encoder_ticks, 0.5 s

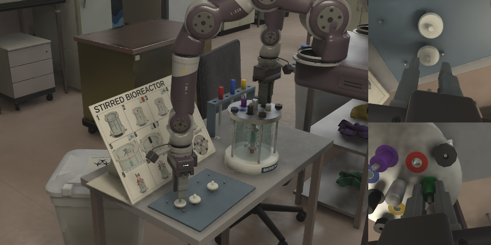R joints -32 36 37 101 1 5 33, 330 -21 226, 1 0 -100, -5 -100 0, 17. L joints 39 68 36 72 0 4 -160, 332 411 70, 1 0 -100, -86 51 0, 29. Torso joints 930. Base. Camera -426 1274 782, 60 -69 -40, -76 -65 0
1688,2455,2473,3202,2059,2103,2428,17,2493,2820,2459,2864,2050,2091,231,29,930,0,0,2048

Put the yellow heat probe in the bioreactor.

1687,2458,2471,3198,2064,2114,2423,32,2494,2817,2460,2866,2052,2090,228,29,930,0,0,2048
